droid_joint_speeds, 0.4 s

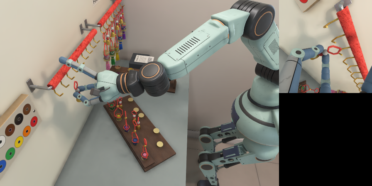R joints -42 33 72 85 -38 -17, 671 398 1135, 95 5 -32, 21 -86 48, 77, tips 0 -13 146, 97 55 127, -12 7 147. Torso joints 210. Base. Camera 379 804 1564, 16 -70 -69, -97 -23 0

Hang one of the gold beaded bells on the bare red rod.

[0.05, 0.23, -0.38, 0.21, 0.02, -0.24, 0.49, 0.000, 0.000, 0.000, 0.000, 0.000, 0.000, 0.000, 0.000, 0.000, 0.000, 0.000, 0.000, 0.000]
